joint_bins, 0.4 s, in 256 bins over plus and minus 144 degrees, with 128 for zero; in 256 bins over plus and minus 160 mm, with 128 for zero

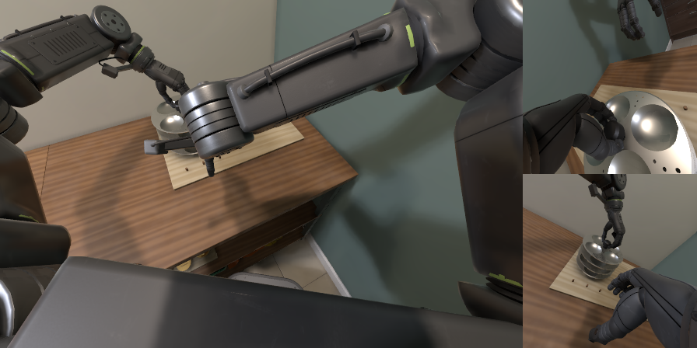R joints 115 2 -98 117 70 -70 108, 359 154 184, -6 17 -98, 95 32 0, 64, tips 12 1 105, 18 77 105, 3 77 105, -11 78 102, -23 77 91. L joints 102 54 -105 67 134 -78 -78, 560 311 154, 0 0 -100, -8 100 0, 24, tips 13 -21 104, 20 -57 105, 4 -57 105, -8 -35 47, -18 -35 43. Torso joints 664. Base. Camera 122 11 502, 55 7 -83, 13 -99 0

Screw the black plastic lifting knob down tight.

128 128 128 128 128 128 128 205 128 128 128 128 128 128 128 128 128 128 128 128 128 128 128 130 131 128 133 126 133 136 91 127 151 135 130 115 131 128 116 131 129 128 128 128 128 128 128 128 128 128
